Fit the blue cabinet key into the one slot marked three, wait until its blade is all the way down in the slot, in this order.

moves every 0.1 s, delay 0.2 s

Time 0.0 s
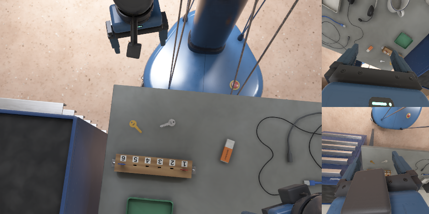C579 R487664318500600491598502519094e512604399 L550641229497600494404495474094e584609301

hold
R500501497499495501500
R499504491497488502500
R499507485495481503500
R499509480494475504495
R498510477493471505500
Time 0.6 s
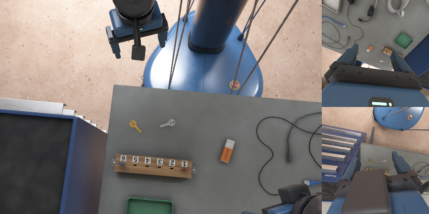C579 R487666316499599488595505531094e511605399 L550641229497600494404495474094e584609301

R498510477492470506494
R498510477492470507500
R498510477493470509493
R497509477493471510500
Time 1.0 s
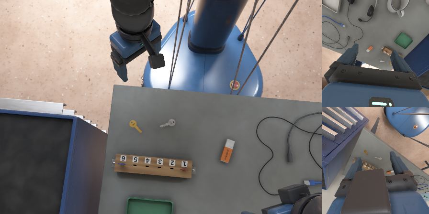C579 R486671304499597475568519571083e509607395 L550641229497600494404495474094e584609301

R497509477493471510493
R497510477493471511500
R497509477493472511493
R496509477493472512500
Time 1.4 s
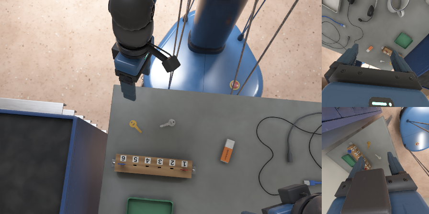C579 R485675294497593464527535590069e507610391 L550641229497600494404495474094e584609301

R496508477493472514493
R496508477493473514500
R496508477493473515493
R495508477493474516500
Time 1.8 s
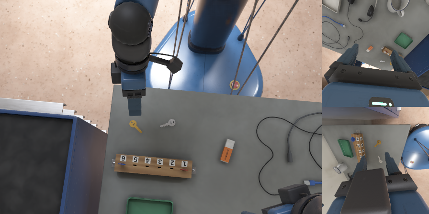C579 R484679285496589455486544588055e506612388 L550641229497600494404495474094e584609301

R495508477493474517494
R495507477494475518500
R495507477494475518500
R494507477494475519500
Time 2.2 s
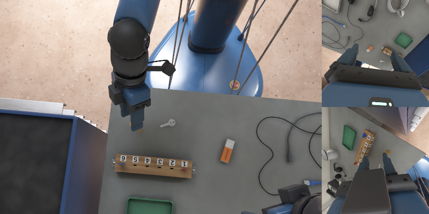C579 R482683275495583444442544569042e505614383 L550641229497600494404495474094e584609301

R493506477494476520500
R493506478494477521500
R493506478494478521500
R493505479495480520500
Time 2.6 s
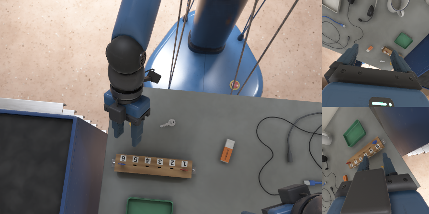C579 R479686263494575434409523534042e503617375 L550641229497600494404495474094e584609301

R493504482496483517500
R495503486497489511500
R496502491
R498501495500499501500
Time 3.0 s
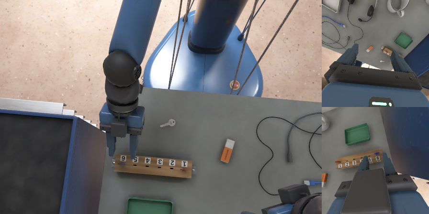C579 R476688255494569427400501509042e502619368 L550641229497600494404495474094e584609301

hold
hold
R500500500500500500496
R500504496
R499508492500500500486
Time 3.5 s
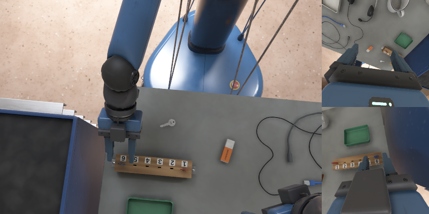C579 R475689253494568427400500508042e502619367 L550641229497600494404495474094e584609301

R499511490
R499512489
R500509491
R500506494
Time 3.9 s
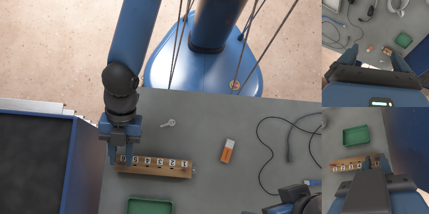C579 R475692250494568427400500508028e500620361 L550641229497600494404495474094e584609301

R500503498
R500501500
hold
R500499500500500500472
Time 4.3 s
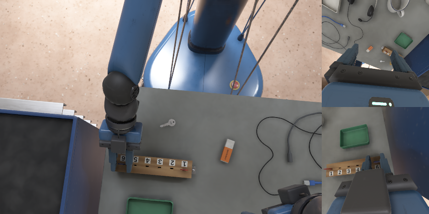C579 R475695247494568427400500508028e499620359 L550641229497600494404495474094e584609301

hold
R500500500
hold
hold
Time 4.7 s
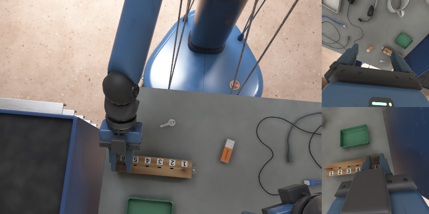C579 R475695247494568427400500508019e499620359 L550641229497600494404495474094e584609301

hold
R500494500
R500488500
R500485500
R501484501
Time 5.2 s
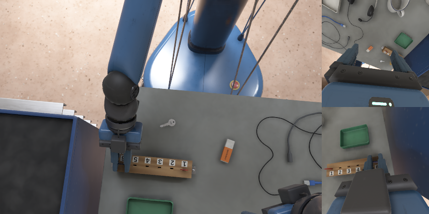C579 R475693247494569427400500508018e499620360 L550641229497600494404495474094e584609301

R507482500
R514483498
R526489497
R535496497
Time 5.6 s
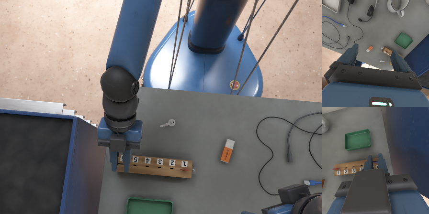C579 R477686247494569427400500508018e499620364 L550641229497600494404495474094e584609301

R538499496499500500500
R536501496
R528504498
R519507499
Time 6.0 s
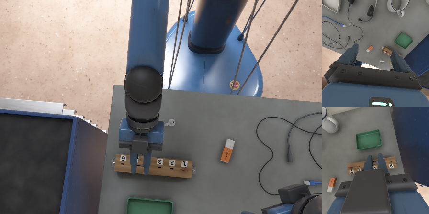C579 R492684246493568427400499508018e496619365 L550641229497600494404495474094e584609301

R510508499
R504507500
hold
hold
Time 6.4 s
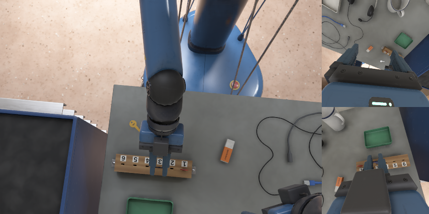C579 R499687245494568427400500508018e495620363 L550641229497600494404495474094e584609301

hold
R500502500
R500506500
R500508500
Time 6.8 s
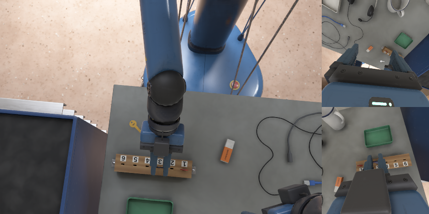C579 R499688246494568427400500508018e495620363 L550641229497600494404495474094e584609301

R500510500
R500510500
R500510500
R500509500
